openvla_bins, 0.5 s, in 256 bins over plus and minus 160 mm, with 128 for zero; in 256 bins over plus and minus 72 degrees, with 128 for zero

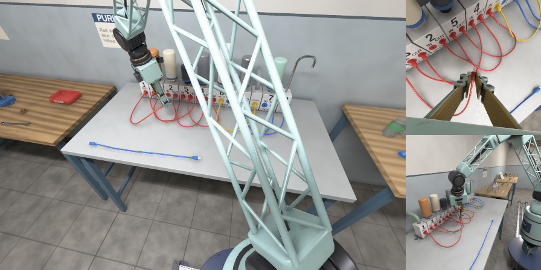R -198 -168 920, 22 60 77, 57 56 -60, 15. Base. Head -24 45. Camera 651, 0 -71 -70

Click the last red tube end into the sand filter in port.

109 83 177 128 91 91 0 128 128 128 128 128
